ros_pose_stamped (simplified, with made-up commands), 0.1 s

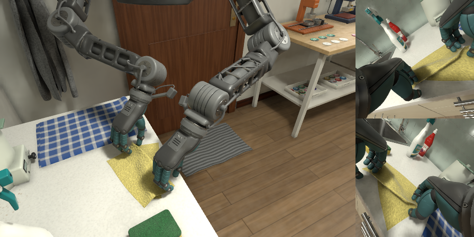R 515 107 932, 3 -2 -100, 91 -40 3, 25, tips 15 27 124, 21 67 125, 4 67 125, -13 68 121. L 589 246 926, 6 -3 -100, -85 52 -7, 23, tips 16 -27 124, 21 -65 125, 4 -65 125, -13 -65 121. Base. Camera 937 403 1407, -75 -27 -61, -31 95 -4
right_pose: {position: {x: 0.5154, y: 0.1065, z: 0.9319}, orientation: {x: 0.837, y: 0.546, z: 0.008, w: 0.015}}
right_gripper: {position: 0.0252}
right_thumb: {thumb_x: 0.0151, thumb_y: 0.0265, thumb_z: 0.1241}
right_index: {index_x: 0.0208, index_y: 0.0667, index_z: 0.1251}
right_middle: {middle_x: 0.0038, middle_y: 0.0668, middle_z: 0.1251}
right_ring: {ring_x: -0.0127, ring_y: 0.0677, ring_z: 0.1213}
left_pose: {position: {x: 0.5885, y: 0.2464, z: 0.9261}, orientation: {x: -0.491, y: 0.871, z: -0.029, w: 0.020}}
left_gripper: {position: 0.0226}
left_thumb: {thumb_x: 0.0159, thumb_y: -0.0270, thumb_z: 0.1242}
left_index: {index_x: 0.0209, index_y: -0.0646, index_z: 0.1254}
left_middle: {middle_x: 0.0037, middle_y: -0.0647, middle_z: 0.1249}
left_ring: {ring_x: -0.0125, ring_y: -0.0650, ring_z: 0.1215}
base: {forward: 0.0000, left: 0.0000, turn_left: 0.000}

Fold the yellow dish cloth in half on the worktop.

right_pose: {position: {x: 0.5155, y: 0.1059, z: 0.9323}, orientation: {x: 0.837, y: 0.546, z: 0.008, w: 0.015}}
right_gripper: {position: 0.0253}
right_thumb: {thumb_x: 0.0153, thumb_y: 0.0264, thumb_z: 0.1241}
right_index: {index_x: 0.0209, index_y: 0.0668, index_z: 0.1251}
right_middle: {middle_x: 0.0038, middle_y: 0.0666, middle_z: 0.1251}
right_ring: {ring_x: -0.0127, ring_y: 0.0676, ring_z: 0.1214}
left_pose: {position: {x: 0.5902, y: 0.2449, z: 0.9221}, orientation: {x: -0.490, y: 0.871, z: -0.030, w: 0.021}}
left_gripper: {position: 0.0195}
left_thumb: {thumb_x: 0.0141, thumb_y: -0.0303, thumb_z: 0.1242}
left_index: {index_x: 0.0209, index_y: -0.0647, index_z: 0.1251}
left_middle: {middle_x: 0.0037, middle_y: -0.0648, middle_z: 0.1249}
left_ring: {ring_x: -0.0125, ring_y: -0.0657, ring_z: 0.1215}
